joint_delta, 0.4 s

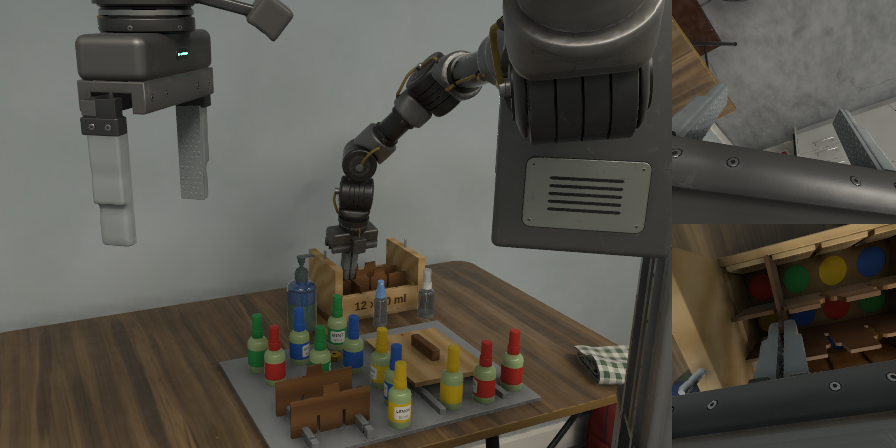R joints 67 60 -117 64 -37 -3 -26, 459 -639 834, 12 -17 -98, -80 -61 1, 3. L joints -7 135 11 125 -61 36 142, 368 445 1300, 0 0 -100, 0 100 0, 110. Torso joints 892. Base. Camera 127 914 1441, 22 -93 -29, -97 -23 0

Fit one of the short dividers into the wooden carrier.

R500500500499500500500517 B500500500
